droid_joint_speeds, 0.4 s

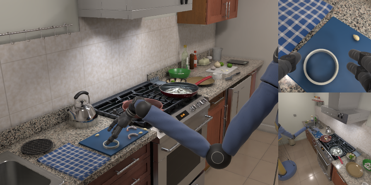R joints 34 -8 31 94 48 -75 13, 919 -530 984, 62 -15 -77, -14 -99 7, 99, tips 0 -61 177, 15 60 178, -15 60 178. Torso joints 863. Base. Camera 869 1058 1780, -7 -94 -32, -100 8 -3

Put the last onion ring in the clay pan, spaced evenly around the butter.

[0.02, -0.12, 0.21, -0.06, -0.23, 0.15, 0.02, 0.35, 0.000, 0.000, 0.000, 0.000, 0.000, 0.000, 0.000, 0.000, 0.000, 0.000, 0.000, 0.000, 0.000]
